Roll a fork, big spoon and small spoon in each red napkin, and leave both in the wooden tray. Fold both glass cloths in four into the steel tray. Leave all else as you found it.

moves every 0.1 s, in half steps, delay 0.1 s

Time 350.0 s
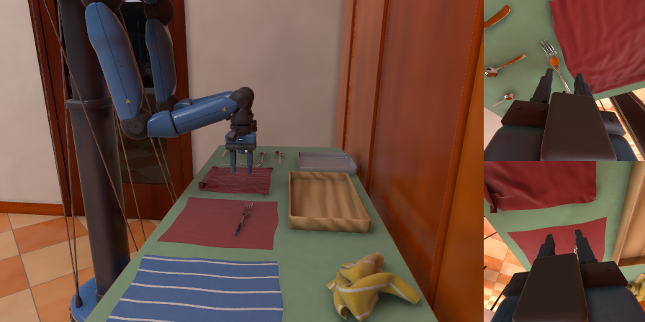C516 R500588525501600501599500487042e422544512 L504594612500600500437500422042e424545616

R491490478499500502495 L489496513500466500500
R491490478 L490498511500468500500
R493490478 L492498510499470502500
R492492480 L492498510499472502500
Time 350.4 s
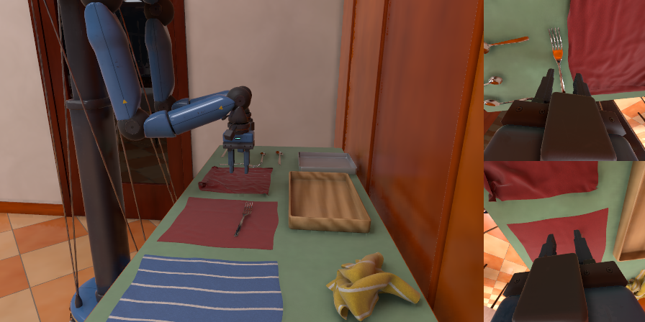C516 R498586520500600500599500487037e420544511 L502593615500600500459500409040e423545616

R492492480 L492496510500476500500
R493494483 L493498508501478498500
R494494487500500500493 L495498507500480500494
R495494490 L495498507500484500500
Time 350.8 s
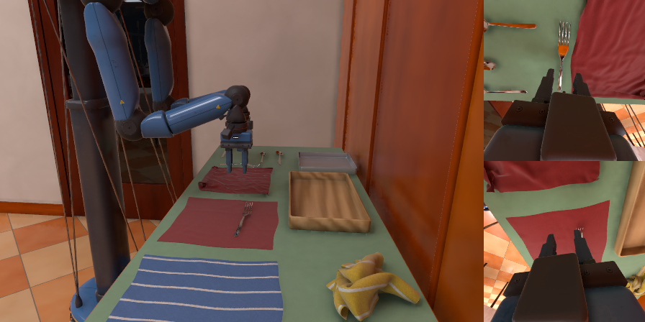C516 R496584516500600500599500487037e419544510 L500593617500600500476500403040e421545616

R497496490 L496498505500486500500
hold
hold
hold
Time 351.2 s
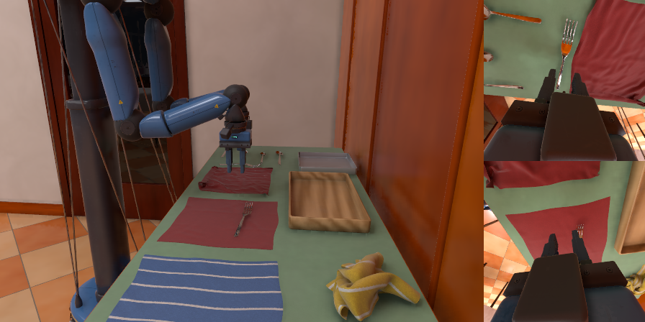C516 R496584515500600500599500487030e419544510 L500592617500600500482500402034e421545616

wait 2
L497510501
L495520502
L495528502
L495534502
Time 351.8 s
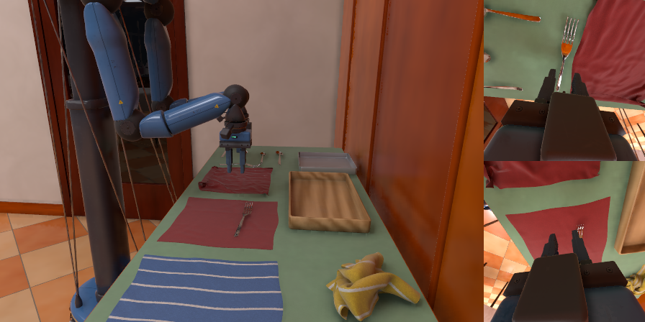C516 R496584515500600500599500487030e419544510 L499596618500600500482500402034e420545616

L492540504
L492540504
L492538504500502500500
L492534504500502500494
